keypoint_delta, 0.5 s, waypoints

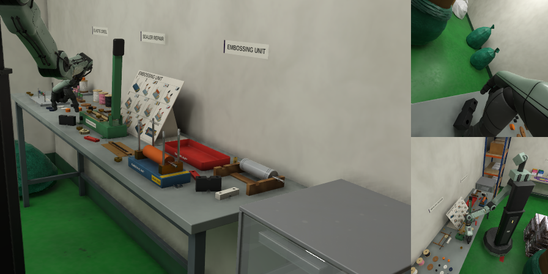R -656 448 2087, 6 97 23, -97 0 25, 65, tips 19 -1 149, 19 113 150, 8 53 90, -13 48 80. Base. Camera 534, 1 26 96, 100 -3 0

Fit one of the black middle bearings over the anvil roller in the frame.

R503540510497501500506501499t500501500i500500500m500500500r500500500 B500500500
